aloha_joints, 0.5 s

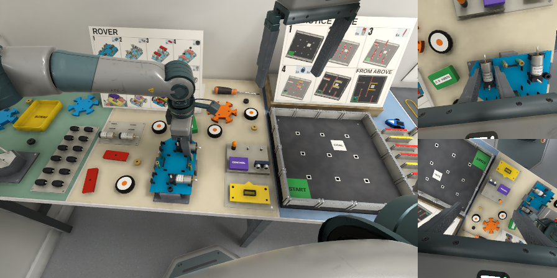R joints 125 59 -97 126 -62 98 -112, 433 -294 326, 0 0 -100, 0 100 0, 128. L joints 92 9 -103 105 -92 77 -13, 498 -56 53, 0 0 -100, -94 34 0, 34. Torso joints 654. Base. Camera 127 -22 586, 57 -16 -80, -27 -96 0
[1.601, 0.156, -1.801, 1.838, -1.606, 1.347, -0.234, 0.26, 2.185, 1.024, -1.697, 2.195, -1.080, 1.708, -1.957, 1.00, 0.654, 0.000, 0.000, 0.000]

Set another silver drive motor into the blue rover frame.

[1.633, 0.159, -1.791, 1.849, -1.573, 1.353, -0.234, 0.26, 2.184, 1.024, -1.698, 2.197, -1.081, 1.707, -1.956, 1.00, 0.655, 0.000, 0.000, 0.000]
